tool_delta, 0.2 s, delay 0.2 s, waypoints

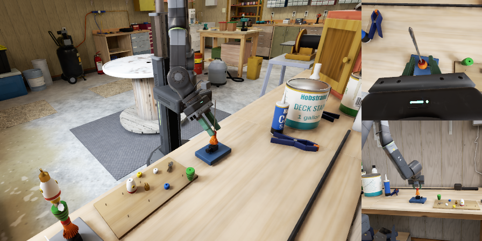R 104 382 627, 55 75 -38, -57 1 -82, 36. Camera 495, -2 48 88, 100 4 0

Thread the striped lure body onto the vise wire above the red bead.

R498502485499501500500
